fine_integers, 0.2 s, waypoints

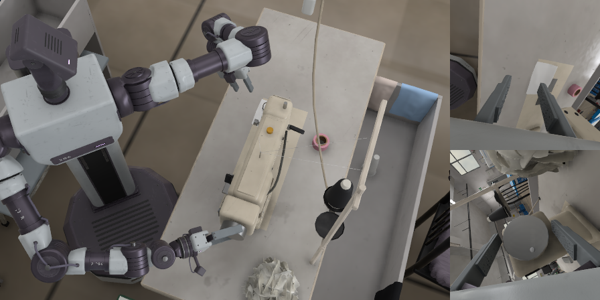R 475 320 944, 7 98 -19, -18 -18 -97, 100. L -36 603 840, 30 30 -91, 64 64 42, 51. Camera 870 98 2419, -40 19 -90, 41 91 1
47502,31960,94427,-17550,2109,730,10044,-3587,60334,83973,11108,26987,5997,5116

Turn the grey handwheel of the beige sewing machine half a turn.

47485,32005,94399,-18825,3115,1701,10044,-3593,60330,83984,11104,26988,5994,5116
